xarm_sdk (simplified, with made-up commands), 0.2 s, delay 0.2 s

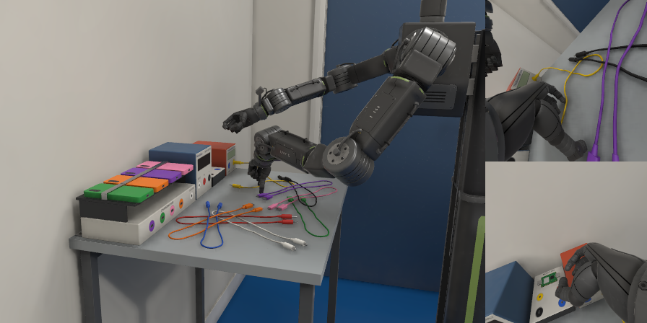R 655 -90 982, 40 73 -55, 84 -53 -10, 6, tips 15 26 91, 15 53 92, 5 37 62, -8 34 55, -18 32 50. L 510 30 828, 18 2 -98, -30 95 -3, 51, tips 14 8 99, 13 -76 102, 6 -36 63, -8 -34 56, -17 -33 50. Base. Camera 175 1391 1255, 27 -93 -24, -96 -28 1
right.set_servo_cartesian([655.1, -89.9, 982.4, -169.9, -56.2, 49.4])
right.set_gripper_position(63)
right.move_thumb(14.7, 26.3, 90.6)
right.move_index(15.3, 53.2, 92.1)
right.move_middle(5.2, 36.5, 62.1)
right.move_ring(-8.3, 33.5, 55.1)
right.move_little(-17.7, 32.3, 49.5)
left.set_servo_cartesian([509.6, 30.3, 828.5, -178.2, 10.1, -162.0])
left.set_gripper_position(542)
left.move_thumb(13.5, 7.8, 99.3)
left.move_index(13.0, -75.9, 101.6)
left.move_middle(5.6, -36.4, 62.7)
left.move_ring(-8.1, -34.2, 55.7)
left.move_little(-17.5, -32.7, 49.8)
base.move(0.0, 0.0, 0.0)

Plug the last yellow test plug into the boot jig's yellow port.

right.set_servo_cartesian([654.7, -88.8, 980.5, -170.5, -54.9, 51.1])
right.set_gripper_position(67)
right.move_thumb(14.8, 25.5, 90.6)
right.move_middle(5.2, 36.5, 62.2)
right.move_ring(-8.3, 33.5, 55.3)
right.move_little(-18.3, 32.6, 48.8)
left.set_servo_cartesian([509.7, 29.6, 831.0, -177.9, 10.0, -161.9])
left.set_gripper_position(452)
left.move_thumb(14.0, -1.7, 99.7)
left.move_index(13.0, -77.6, 101.5)
left.move_middle(5.6, -36.4, 62.8)
left.move_little(-17.7, -33.1, 49.5)
base.move(0.0, -0.1, 0.0)
